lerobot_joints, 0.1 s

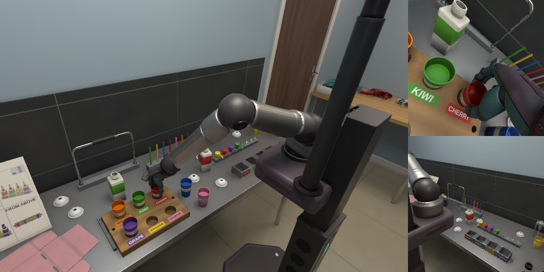R joints -77 69 -32 87 -19 13 87, 451 416 74, -1 0 -100, 100 0 -1, 47, tips 14 14 125, 24 76 125, 6 76 125, -10 42 57, -22 41 52. Torso joints 816. Base. Camera -256 782 828, 64 -57 -52, -64 -77 5
{"j1.pos": -77.2, "j2.pos": 69.4, "j3.pos": -31.7, "j4.pos": 86.8, "j5.pos": -19.0, "j6.pos": 13.1, "j7.pos": 86.6, "grip.pos": 49, "thumb_x.pos": 14.3, "thumb_y.pos": 14.2, "thumb_z.pos": 124.5, "index_x.pos": 24.0, "index_y.pos": 75.8, "index_z.pos": 125.5, "middle_x.pos": 6.3, "middle_y.pos": 75.9, "middle_z.pos": 125.4, "ring_x.pos": -10.0, "ring_y.pos": 42.4, "ring_z.pos": 57.1, "little_x.pos": -21.9, "little_y.pos": 40.8, "little_z.pos": 51.8, "t1.pos": 816.3, "forward.pos": 0.0, "left.pos": 0.0, "turn_left.pos": 0.0}

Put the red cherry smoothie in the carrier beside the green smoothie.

{"j1.pos": -77.2, "j2.pos": 68.1, "j3.pos": -31.6, "j4.pos": 87.3, "j5.pos": -19.3, "j6.pos": 13.6, "j7.pos": 86.2, "grip.pos": 60, "thumb_x.pos": 14.9, "thumb_y.pos": 7.2, "thumb_z.pos": 124.5, "index_x.pos": 24.0, "index_y.pos": 84.5, "index_z.pos": 125.5, "middle_x.pos": 6.3, "middle_y.pos": 84.0, "middle_z.pos": 125.3, "ring_x.pos": -10.0, "ring_y.pos": 42.5, "ring_z.pos": 58.1, "little_x.pos": -21.7, "little_y.pos": 40.8, "little_z.pos": 52.7, "t1.pos": 816.3, "forward.pos": 0.0, "left.pos": 0.1, "turn_left.pos": 0.0}
